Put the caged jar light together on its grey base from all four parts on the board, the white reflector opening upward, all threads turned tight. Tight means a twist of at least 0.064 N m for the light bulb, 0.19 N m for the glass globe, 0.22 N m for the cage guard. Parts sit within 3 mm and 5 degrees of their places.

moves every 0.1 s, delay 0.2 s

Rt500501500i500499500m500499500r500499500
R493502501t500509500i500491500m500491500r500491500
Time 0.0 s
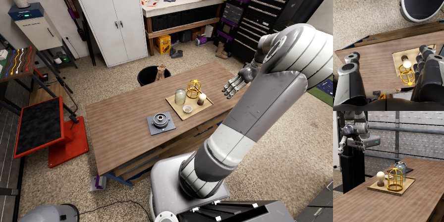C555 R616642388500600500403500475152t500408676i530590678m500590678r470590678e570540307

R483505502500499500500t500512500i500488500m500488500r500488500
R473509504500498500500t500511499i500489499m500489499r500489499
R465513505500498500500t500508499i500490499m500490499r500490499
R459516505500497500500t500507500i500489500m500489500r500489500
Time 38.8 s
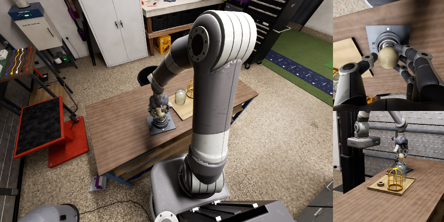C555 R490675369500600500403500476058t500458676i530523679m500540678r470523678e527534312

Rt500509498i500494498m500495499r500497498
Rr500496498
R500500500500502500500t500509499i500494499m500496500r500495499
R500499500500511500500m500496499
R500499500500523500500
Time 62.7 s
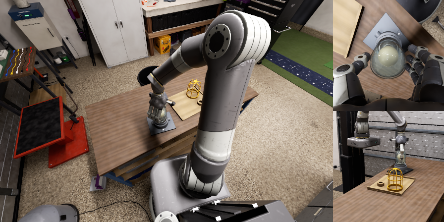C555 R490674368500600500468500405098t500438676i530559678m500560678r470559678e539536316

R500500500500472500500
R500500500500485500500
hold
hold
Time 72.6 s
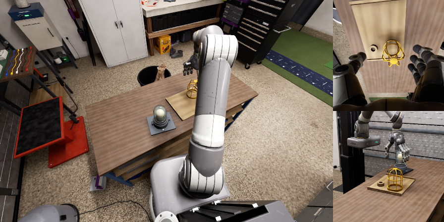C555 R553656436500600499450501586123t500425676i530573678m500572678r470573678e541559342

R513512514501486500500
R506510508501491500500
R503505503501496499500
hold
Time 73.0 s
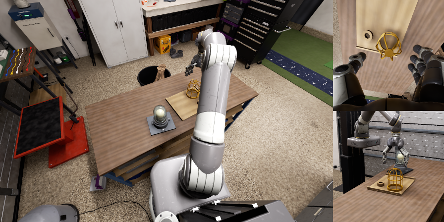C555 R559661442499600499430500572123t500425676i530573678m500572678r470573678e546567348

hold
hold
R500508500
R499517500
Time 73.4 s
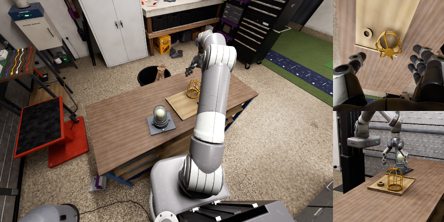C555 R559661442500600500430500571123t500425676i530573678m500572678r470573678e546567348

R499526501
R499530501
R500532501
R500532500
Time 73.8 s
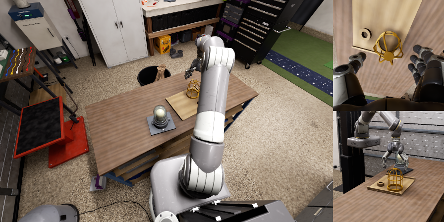C555 R559672443500600500430500571123t500425676i530573678m500572678r470573678e546571350

R500528500
R500523499
R500516500
R500512500
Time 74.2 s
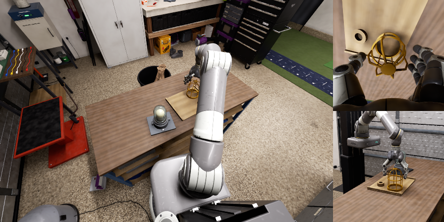C555 R559684443500600500430500572123t500425676i530573678m500572678r470573678e547576353

R500506500
hold
hold
hold
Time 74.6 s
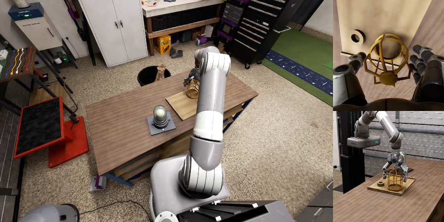C555 R559687443500600500430500571123t500425676i530573678m500572678r470573678e547577353

Rt500504500i500496500m500496500r500496500
Rt500505500i500495500m500495500r500495500
Ri500495500m500495500r500495500
Rt500503500i500495500m500495500r500495500
Rt500502500i500495500m500495500r500495500
Rt500502500i500495500m500495500r500495500
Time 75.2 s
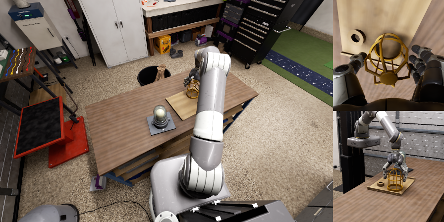C555 R559687443500600500430500571114t500430676i530567678m500567678r470567678e547577353

Rt500503500i500494500m500495500r500495500
Rt500504500i500494500m500495500r500495500
Rt500504500i500494500m500500501r500495500
Rt500504500i500494500m500501500r500494500
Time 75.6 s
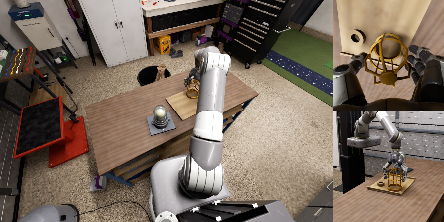C555 R559687443500600500430500571106t500432676i530561678m500562678r470561678e547577353

Rt500499500i500495500r500494500
Rt500499500i500495500r500495500
Ri500495500r500495500
Ri500495500r500495500
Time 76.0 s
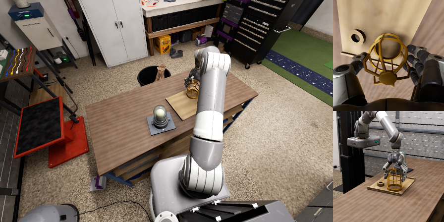C555 R559687443500600500430500571107t500433676i530554678m500563678r470555678e547577353

Rt500503500i500499500r500499500
Rt500508500m500498500
Rt500511500i500498500m500496500r500498500
Rt500512500i500496500m500495500r500496500
R500498500i500494500r500495500
R500493500t500511501i500493500m500495501r500493500
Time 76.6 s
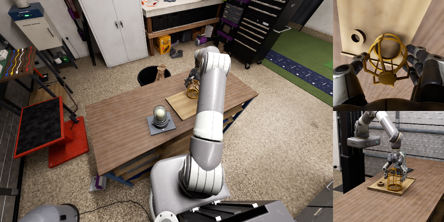C555 R559687443500600500430500571103t500435675i530554678m500562678r470554678e547577353

R500485500500499500500
R499474499500495500500
R498465498500489500500
R496457496500483500500
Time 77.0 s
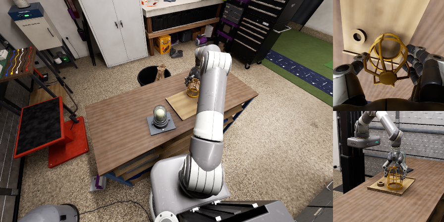C555 R559679442500600500426500567102t500435676i530553678m500561678r470554678e547574352

R492453492499478500500
R488453486499474500500
R484455482499472500500
R480459477499470500500
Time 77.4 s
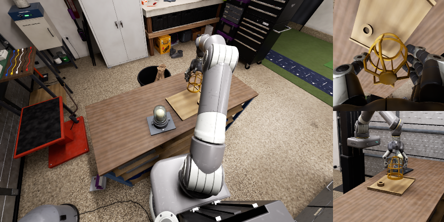C555 R556661439500600500409500542102t500435676i530553678m500561678r470554678e547563345

R475464474499468500500
R472469470499467500500
R470474468499467500500
R469479467499467500500
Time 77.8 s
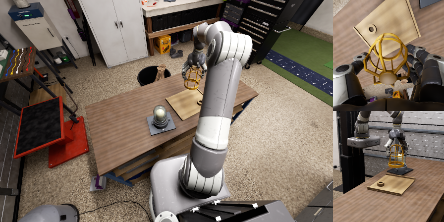C555 R545645428500600501400500495102t500435676i530553678m500561678r470554678e545549332

R468483466499466500500
R468487465499466500500
R467489465499466500500
R466492465499467500500
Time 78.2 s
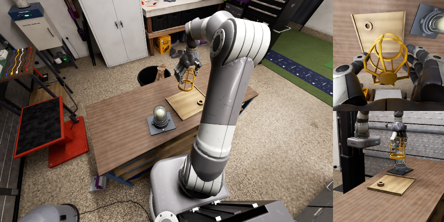C555 R532638413500600501416501446102t500435676i530553678m500561678r470554678e542539319

R466494464499467500500
R465496463499467501500
R467497464499469501500
R474499472499476500500
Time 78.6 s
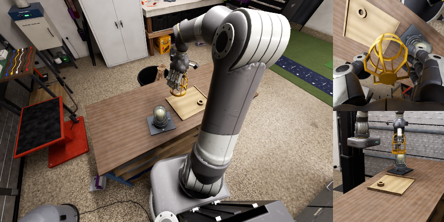C555 R517635397500600501453501411102t500435676i530553678m500561678r470554678e538532306

R482500481499485500500
R486500486499489500500
R488500486499489500500
R487499485499489501500e508499495
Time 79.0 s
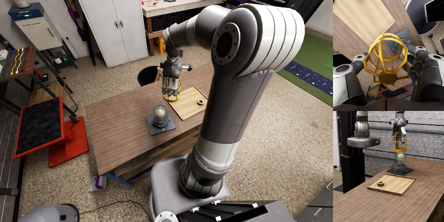C555 R508635387500600500481500402102t500435676i530553678m500561678r470554678e536529300

R485500484499489501500e517501497
R485501483500488500500e519501498
R483501482500487500500e518501499
R481500481500487500500e517502500
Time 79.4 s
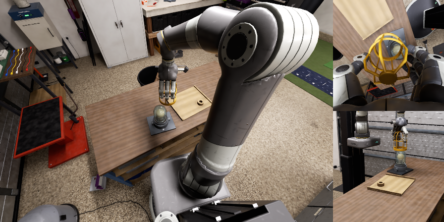C555 R501635380500600500499500400102t500435676i530553678m500561678r470554678e541529298

R480502479499488500500e514502501
R482503480499489501500e511502501
R485505484499491501500e507502502
R490505489500494500500e504502502
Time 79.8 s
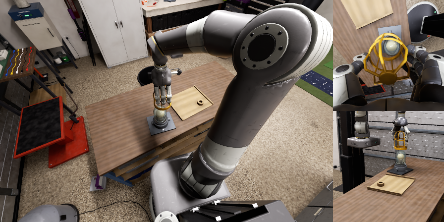C555 R493636371500600500518500402102t500435676i530553678m500561678r470554678e547529297

R495503495500497500500e502501501
hold
hold
R500509500e508504509
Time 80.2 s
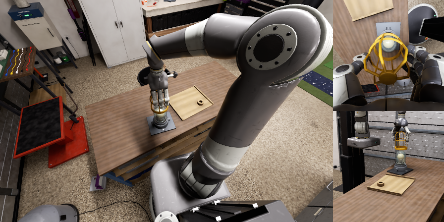C555 R490637369500600500523500403102t500435676i530553678m500561678r470554678e548530298

R500520500e514509518
R501531500e512511522
R501536500
R500539499
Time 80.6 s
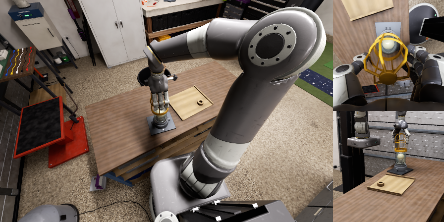C555 R490646369500600500523500403102t500435676i530553678m500561678r470554678e552533305

R500539499
R500535500
R500529500
R500522499
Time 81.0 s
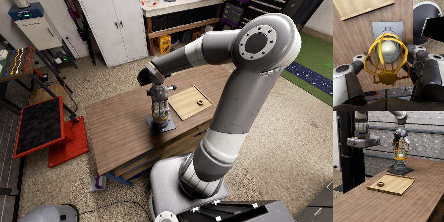C555 R490663368500600499523499403102t500435676i530553678m500561678r470554678e553538315

R500515499
R500508500
hold
hold
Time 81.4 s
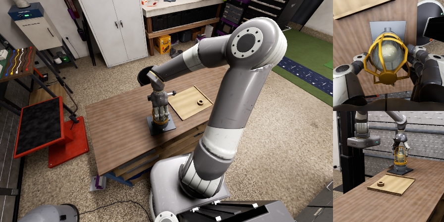C555 R490670368500600500523500403102t500435676i530553678m500561678r470554678e552541320

hold
hold
R501502500
R501504499
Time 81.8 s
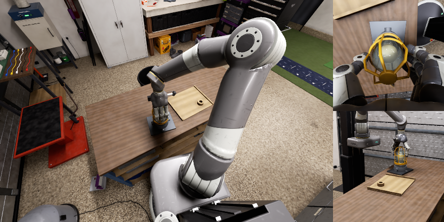C555 R490670368500600500523500403102t500435676i530553678m500561678r470554678e552541320

R500505499
R500504500
hold
hold
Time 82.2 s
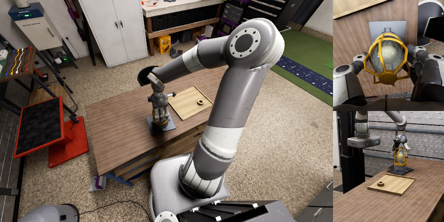C555 R490672368500600500523500403102t500435676i530553678m500561678r470554678e552542321

hold
R500501500
R500503500
R500504500
R500504500500501500500
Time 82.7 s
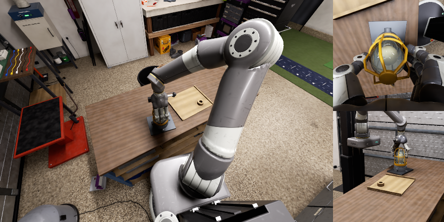C555 R490673368500600500523500403102t500435676i530553678m500561678r470554678e552542322

R500502500500511500500
R500501500500523500500
R500501500500536500500
R500501500500547500500
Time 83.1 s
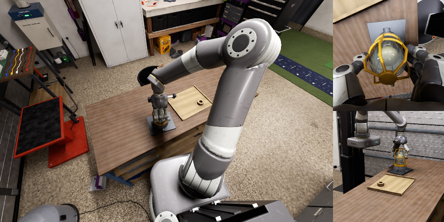C555 R490674368500600500506500400102t500435676i530553678m500561678r470554678e550542322

R500501500500551500500
R500501500500551500500
R500501500500551500500
R500501500500552500500
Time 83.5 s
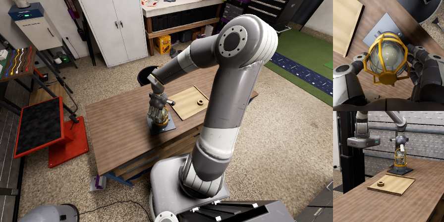C555 R490674368500600500436500423102t500435676i530553678m500561678r470554678e543539319

R500501501500552500500e487496495
R500501501500551500500
R500501501500551500500
R500500501500551500500
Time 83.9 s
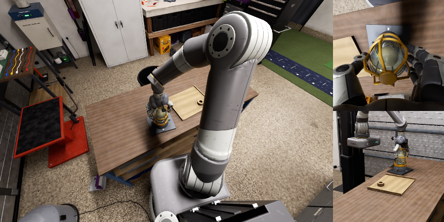C555 R490674369500600500400500492102t500435676i530553678m500561678r470554678e537536316

R500500501500551500500
R501501501500551500500
R501500501500551500500
R501500501500551500500
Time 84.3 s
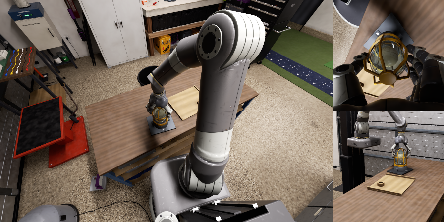C555 R490674369500600500424500565102t500435676i530553678m500561678r470554678e531535313

R501501501500551500500
R501500500500552500500e492499497
R501500500500551500500
R501501500500551500500
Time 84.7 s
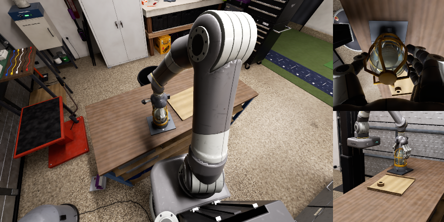C555 R490674369500600500493500600102t500435676i530553678m500561679r470554678e527534311

R501500500500551500500
R501500500500551500500
R501500500500551500500
R501500500500551500500
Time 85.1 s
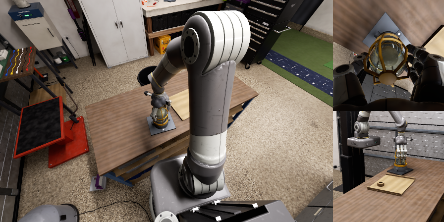C555 R491675369500600500573500568102t500435676i530553678m500561679r470553678e522533309

R501500499500551500500
R501500499500551500500
R501500499500551500500
R500500499500551500500
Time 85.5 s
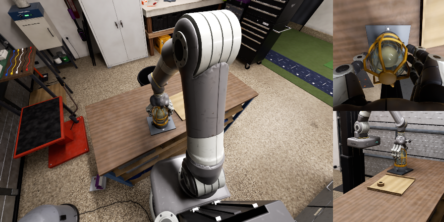C555 R491675369500600500600500505103t500435676i530553678m500561679r470553678e517533307

R500500499500551500500m500497499
R500500499500551500500e494500498
R500500500500552500500
R500500500500550500500
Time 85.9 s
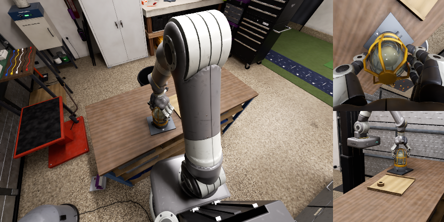C555 R491675368500600500574500432103t500435676i530553678m500561678r470553678e514533306

R500500500500540500500
R500500500500528500500e487501494
R500499500500515500500
hold
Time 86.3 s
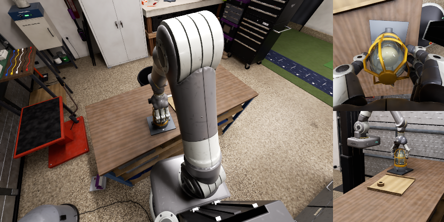C555 R490675368500600500520500402103t500435676i530553678m500561678r470553678e509533304

hold
R500500500t500509500i500496500m500497500r500496500
Rt500503500i500499500m500499500r500499500e495501498
Rt500499500i500501500m500501500r500501500
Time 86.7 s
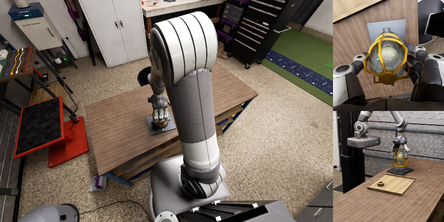C555 R490675368500600500516500401103t500435676i530553678m500561678r470553678e508533303

Rt500498500i500502500m500502500r500502500
R501500500t500497500i500503500m500504500r500503500e495500498
Rt500496500i500504500m500505500r500504500e493501498
R500500499500499500500t500489500i500515500m500511500r500516500
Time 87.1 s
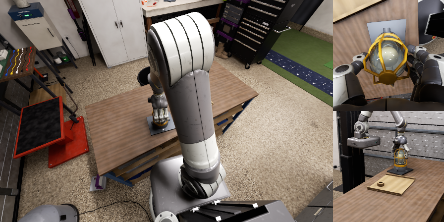C555 R490675368500600500517500401107t500433676i530555678m500563678r470556678e506534302

R500500500500497500500t500494500m500507500r500514500
R500500501500489500500t500497500m500503500
R500500500500478500500
R500500500500465500500t500501500
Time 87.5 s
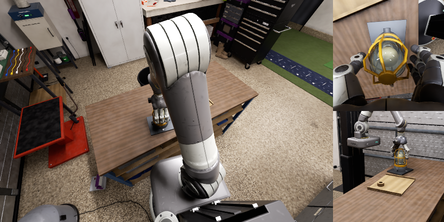C555 R490675368500600500525500403122t500426676i530569678m500572678r470569678e505534303

R501500500500454500500i500501500
R501500501500449500500
R500500501500449500500
R500499501500449500500
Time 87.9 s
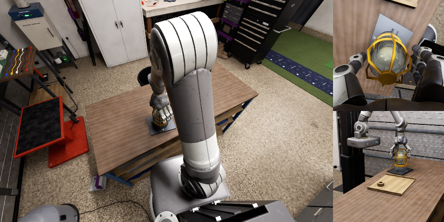C555 R491675369500600500584500446120t500427676i530570678m500571678r470570678e509533304

R500499500500449500500
R500500500500449500500
R500500500500449500500
R500500500500449500500
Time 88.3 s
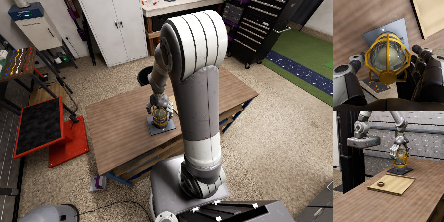C555 R490675369500600500599500512120t500427676i530570678m500571678r470570678e513533306

R500499500500449500500
R500499500499449500500
R500500500499449500500
R500500500500449500500
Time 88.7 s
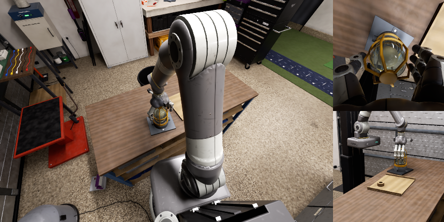C555 R490675369500600500561500580120t500427676i530570678m500571678r470570678e517533307

R500500500500449500500
R500500500500449500500
R500500500499449500500
R500500500499449500500
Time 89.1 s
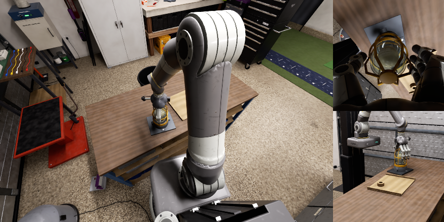C555 R490675369500600501486500599120t500427676i530570678m500571678r470570678e521533309

R500500500500449500500
R500500500500449500500
R500500500500449500500
R500500500500450500500
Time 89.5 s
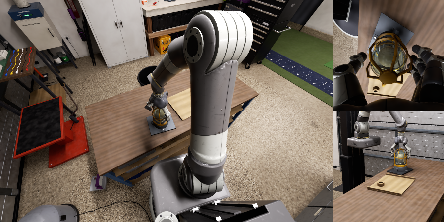C555 R490675369500600500419500559120t500427676i530570678m500571678r470570678e526534311

R501500500500449500500
R500500500500449500500
R500500500500449500500
R500500500500449500500
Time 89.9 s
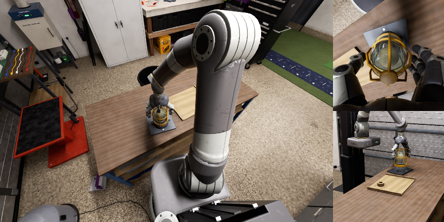C555 R490675369500600500401500484120t500427676i530570678m500571678r470570678e531534313

R500500500500449500500
R500499500500449500500e516505508
R500499500500449500500
R501500500500449500500
